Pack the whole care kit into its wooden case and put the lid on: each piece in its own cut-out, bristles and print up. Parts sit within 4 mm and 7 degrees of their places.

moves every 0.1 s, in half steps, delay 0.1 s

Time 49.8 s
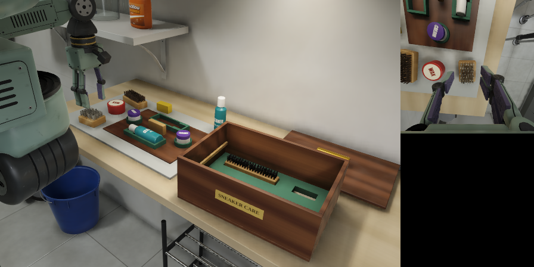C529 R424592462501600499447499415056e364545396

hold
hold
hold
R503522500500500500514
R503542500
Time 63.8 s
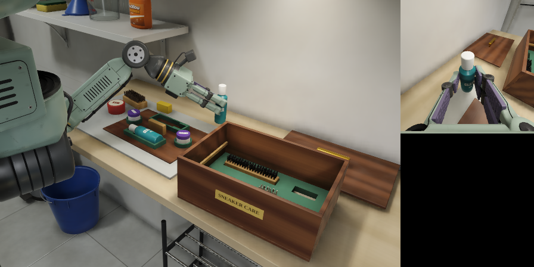C529 R513588452587550499499500400031e396610415

hold
hold
R500472500501500504500
R494444497500502511500
R475440488502508528500
R455458481503514544500
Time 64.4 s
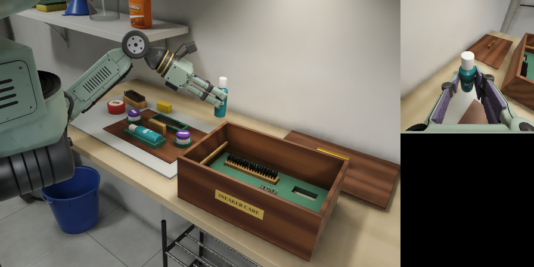C529 R513582452584553499499500400031e396603420

R443490485505520553500
R439522494507526554500
R438534501508530553500
R439530505511532550500
R440524509515534549500e503410509
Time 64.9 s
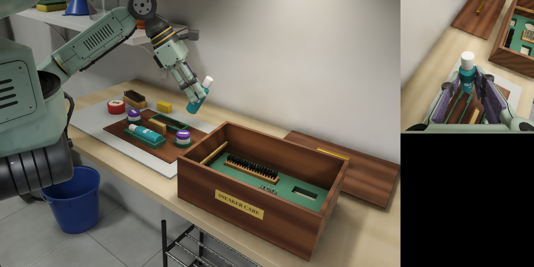C529 R498581449551585489478500402031e396577428

R440518515517536547500e493376496
R442512529520538542500e492372486
R446510542520538536500e503386483
R457516545516530529500e509428489
R467524541513522520500
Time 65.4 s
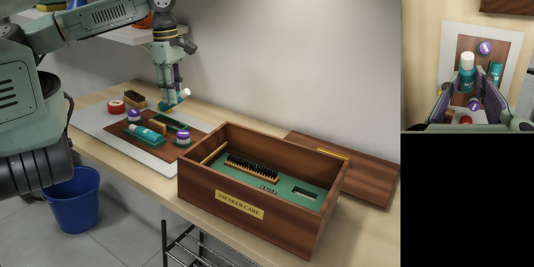C529 R482585455509599494446500416031e396548426

R483528526510512510500
R495526510
R500516500500500500500
R500506500
R500502500
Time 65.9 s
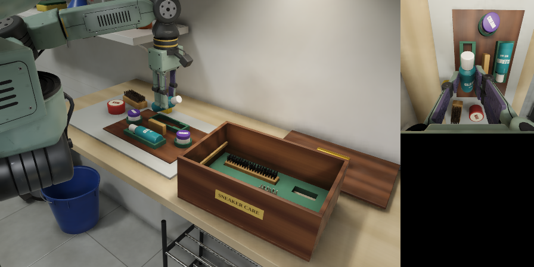C529 R478592461499600500438500422031e396546426

hold
hold
R500510500
R500522500
R500526500
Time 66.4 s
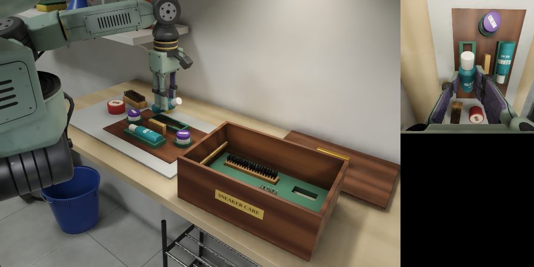C529 R478594461499600500438500422031e396547426

R501524499
R503522497
R503522497
R504516496
R504518496500500500500
